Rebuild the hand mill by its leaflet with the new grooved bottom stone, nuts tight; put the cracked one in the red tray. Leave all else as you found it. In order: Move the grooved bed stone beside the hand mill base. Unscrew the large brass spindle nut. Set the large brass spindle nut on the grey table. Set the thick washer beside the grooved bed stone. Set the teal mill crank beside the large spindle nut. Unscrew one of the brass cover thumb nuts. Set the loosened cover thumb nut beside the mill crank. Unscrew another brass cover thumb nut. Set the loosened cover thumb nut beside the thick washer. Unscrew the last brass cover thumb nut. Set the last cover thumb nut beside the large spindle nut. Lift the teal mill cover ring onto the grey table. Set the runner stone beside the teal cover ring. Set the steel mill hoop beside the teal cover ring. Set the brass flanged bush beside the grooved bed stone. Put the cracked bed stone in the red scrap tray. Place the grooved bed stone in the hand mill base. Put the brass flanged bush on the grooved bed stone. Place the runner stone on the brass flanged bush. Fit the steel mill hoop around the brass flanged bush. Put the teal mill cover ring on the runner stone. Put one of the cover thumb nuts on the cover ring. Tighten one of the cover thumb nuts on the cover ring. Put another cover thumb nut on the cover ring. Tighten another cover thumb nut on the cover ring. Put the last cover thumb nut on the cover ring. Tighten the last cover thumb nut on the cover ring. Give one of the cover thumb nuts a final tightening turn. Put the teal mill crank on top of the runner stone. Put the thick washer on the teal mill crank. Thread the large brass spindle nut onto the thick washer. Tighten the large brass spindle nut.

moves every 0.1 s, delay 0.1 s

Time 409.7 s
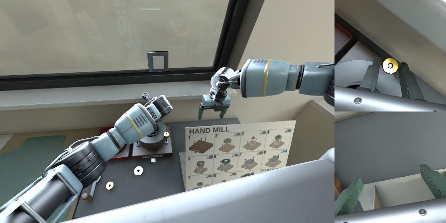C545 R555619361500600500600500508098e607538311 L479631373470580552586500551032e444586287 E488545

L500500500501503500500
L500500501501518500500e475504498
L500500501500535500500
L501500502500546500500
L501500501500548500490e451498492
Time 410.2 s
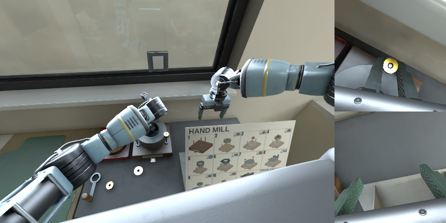C545 R555619361500600500600500508098e607538311 L479631373489580559598500519023e428588285 E488545

L501500501501540500500
L500500501501530500510
L500500501501517500509
hold
hold
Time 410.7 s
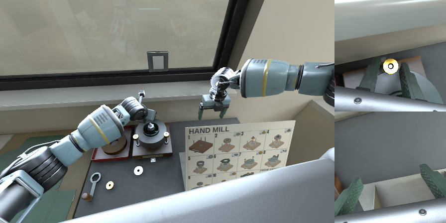C545 R555619361500600500600500508098e607538311 L479631373522580556593500464032e417586284 E488545

L500500500500497500500
L500500500500482500500
L500501500500465500500
L500500500500454500500e541504508
L499499500500451500500
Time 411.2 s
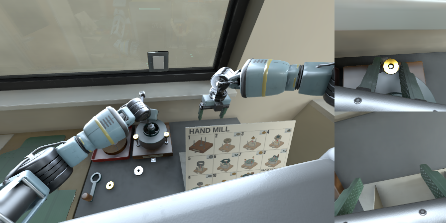C545 R555619361500600500600500508098e607538311 L479631373502580560600500497032e428588285 E488545

L500499499500458500500
L500499498500469501484
L499499499500483501500
hold
hold
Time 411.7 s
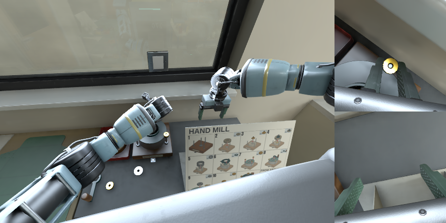C545 R555619361500600500600500508098e607538311 L478631373469580552586500551023e444586287 E488545

L500500500500503500500
L500500501500518500500
L501500501500535500490e454507494
L501500501500546500500
L501500501500549500500
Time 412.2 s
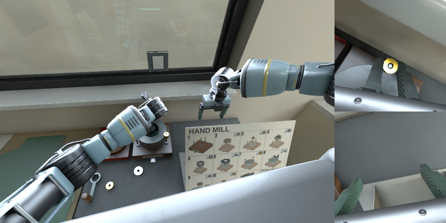C545 R555619361500600500600500508098e607538311 L479631373489580559598500519023e428588286 E488545

L501500500501541500500
L500499500501530500510e475492497
L500499501501516500509
L500499501
hold
